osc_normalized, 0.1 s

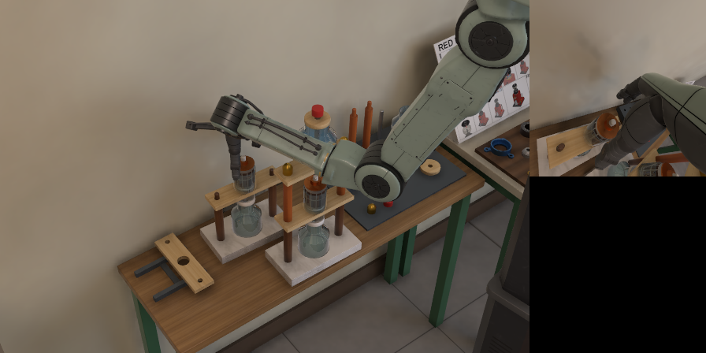R 633 57 281, 2 -4 -100, 50 -87 4, 115, tips 20 -13 148, 31 124 150, 8 125 150, -13 49 79. Base. Camera -410 994 1509, 53 -51 -68, -71 -71 -2

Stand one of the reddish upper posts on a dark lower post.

[0.000, 0.000, 0.050, 0.000, 0.000, 0.000, -0.88, -0.003, 0.030, 0.002, 0.001, -0.027, 0.000, -0.002, -0.024, 0.002, 0.000, 0.000, 0.000, 0.000, 0.000, 0.000]
